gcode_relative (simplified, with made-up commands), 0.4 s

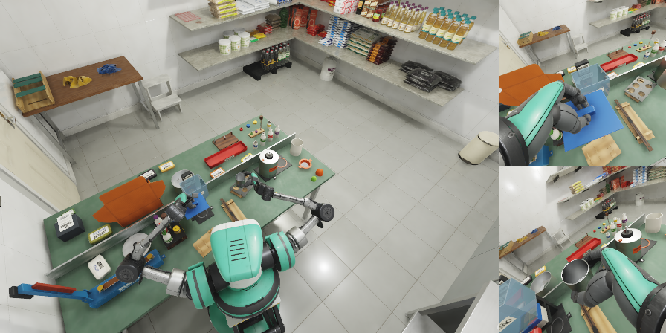R 494 -160 1154, 52 68 -52, 79 -61 0, 51, tips 15 13 124, 24 78 125, 6 79 125, -10 43 56, -22 42 51. L 411 130 1208, 9 -41 -91, -98 -20 -1, 11, tips 15 -34 124, 24 -59 125, 7 -60 125, -10 -43 56, -22 -42 51. Base. Camera -242 98 2216, 59 -25 -77, -39 -92 1

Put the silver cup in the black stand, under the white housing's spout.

T1 G91 G1 X0.0 Y0.0 Z0.0 A0.0 B0.0 C0.0 S35.8
T2 G91 G1 X0.0 Y0.0 Z0.0 A0.0 B0.0 C0.0 S0.0
M100 (base) 2.7 31.8 -0.7
